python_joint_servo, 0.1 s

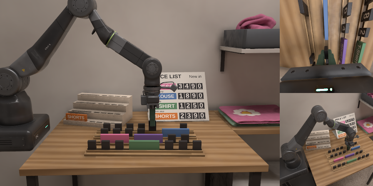R joints 2 53 71 0 56 -2, 647 -85 876, 1 0 -100, 0 -100 0, 11. Torso joints 465. Base. Camera 572 -1167 1225, 2 98 -20, 100 -3 -1
arm.servo_j([0.035, 0.929, 1.231, 0.005, 0.973, -0.035])
arm.gripper.move(0.011)
torso.move(0.465)
base.move(0.000, 0.000, 0.000)

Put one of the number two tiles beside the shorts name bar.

arm.servo_j([0.014, 0.863, 1.285, 0.001, 0.987, -0.200])
arm.gripper.move(0.000)
